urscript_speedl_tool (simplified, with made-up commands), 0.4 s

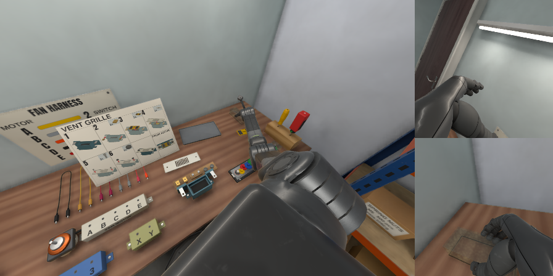R 232 604 785, -38 75 55, 83 0 56, 50, tips 16 14 124, 21 80 125, 4 79 125, -12 78 121, -28 78 109. L -508 49 49, -33 28 90, 91 33 24, 96, tips 15 12 123, 21 -106 124, 4 -106 125, -13 -107 122, -28 -104 102. Base. Head -42 47. Camera 640, 0 74 68, 100 -1 0

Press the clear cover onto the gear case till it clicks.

right: speedl(in_tool([0.008, -0.001, -0.008, 0.00, 0.00, 0.00]), a=5)
right: rq_move(161)
right: set_thumb([0.002, 0.005, -0.001])
right: set_index([0.000, -0.010, -0.003])
right: set_middle([-0.002, -0.008, -0.001])
right: set_ring([0.000, 0.000, 0.000])
right: set_little([0.000, -0.007, 0.000])
left: speedl(in_tool([0.000, 0.000, 0.000, 0.00, 0.00, 0.00]), a=5)
left: rq_move(0)
left: set_thumb([0.000, 0.000, 0.000])
left: set_index([0.000, 0.000, 0.000])
left: set_middle([0.000, 0.000, 0.000])
left: set_ring([0.000, 0.000, 0.000])
left: set_little([0.000, 0.000, 0.000])
set_base([0.000, 0.000, 0.000])
set_head([0.00, 0.00])
